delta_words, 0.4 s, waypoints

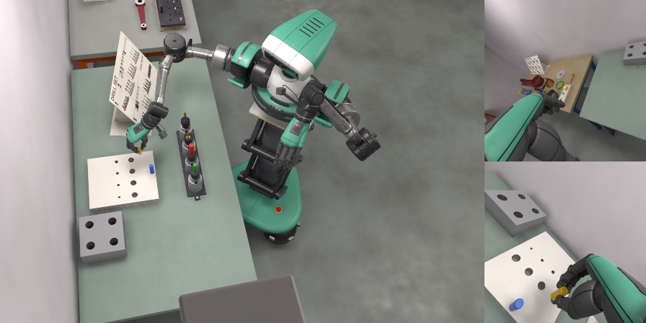R -310 1651 1057, -1 100 0, -90 -1 -43, 7, tips 15 35 125, 24 58 126, 6 57 125, -10 42 58, -22 41 52. L 245 1294 846, 0 100 0, 47 0 88, 96, tips 15 12 123, 21 -106 124, 4 -106 125, -13 -107 122, -28 -104 102. Base. Camera 1834, 7 85 52, 100 -8 0

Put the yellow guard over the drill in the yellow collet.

R right 138 up 59 near 13 ccw 4 tipright 1 close 7t500507498i499496498m500497499r500500500l500500500 L right 0 B500500500
